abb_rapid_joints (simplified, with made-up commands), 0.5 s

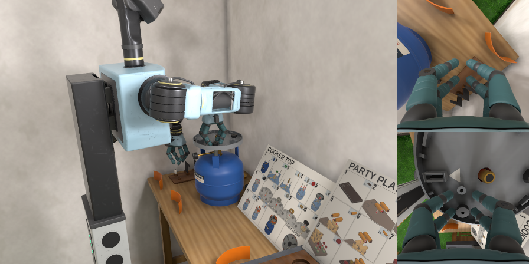R joints 81 -10 -92 75 -99 87 -89, 387 143 994, 1 1 -100, 100 -9 1, 31, tips 19 -24 131, 19 24 131, -19 23 131, -19 -23 131. L joints -25 29 12 121 31 -98 -50, 302 360 846, 0 0 -100, -57 82 0, 12, tips 18 14 131, 19 -14 131, -19 -14 131, -19 14 131. Torso joints 788. Base. Camera -208 -1041 1466, 39 87 -31, 90 -42 -5
T_ROB_R: MoveAbsJ [81.3,-10.0,-92.3,75.2,-98.7,86.6,-88.9], v10, fine, tool0;
T_ROB_R: g_MoveTo 31.3;
T_ROB_R: Set_thumb [19.0,-23.7,131.2];
T_ROB_R: Set_index [18.6,23.8,131.3];
T_ROB_R: Set_middle [-18.6,22.8,131.0];
T_ROB_R: Set_ring [-18.6,-22.6,131.0];
T_ROB_L: MoveAbsJ [-24.6,28.8,11.9,121.1,31.3,-98.2,-50.1], v10, fine, tool0;
T_ROB_L: g_MoveTo 12.0;
T_ROB_L: Set_thumb [18.1,13.8,131.3];
T_ROB_L: Set_index [18.6,-14.3,131.4];
T_ROB_L: Set_middle [-18.6,-13.9,130.6];
T_ROB_L: Set_ring [-18.6,14.1,130.7];
Set_torso [788.2];
Set_base [0.0,0.0,0.0];

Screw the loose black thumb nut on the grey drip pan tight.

T_ROB_R: MoveAbsJ [82.7,-6.4,-91.2,80.4,-97.7,87.9,-87.6], v50, fine, tool0;
T_ROB_R: g_MoveTo 29.8;
T_ROB_R: Set_thumb [19.0,-23.0,131.2];
T_ROB_R: Set_index [18.6,22.9,131.3];
T_ROB_R: Set_middle [-18.6,23.3,131.2];
T_ROB_R: Set_ring [-18.6,-23.1,130.8];
T_ROB_L: g_MoveTo 11.6;
T_ROB_L: Set_index [18.6,-14.3,131.5];
T_ROB_L: Set_middle [-18.6,-14.0,130.5];
T_ROB_L: Set_ring [-18.6,14.2,130.7];
Set_base [-0.1,-0.1,0.0];
